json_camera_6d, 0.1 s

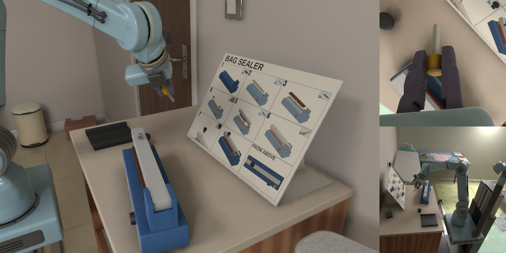R -52 -92 713, 27 54 80, 96 -16 -21, 16. Base. Camera 398, -2 -91 -40
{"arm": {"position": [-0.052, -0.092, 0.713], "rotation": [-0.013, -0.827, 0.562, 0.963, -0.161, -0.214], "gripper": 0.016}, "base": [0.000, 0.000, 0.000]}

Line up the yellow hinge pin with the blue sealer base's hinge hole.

{"arm": {"position": [-0.069, -0.073, 0.669], "rotation": [0.063, -0.885, 0.461, 0.919, -0.129, -0.373], "gripper": 0.000}, "base": [0.000, 0.000, 0.000]}
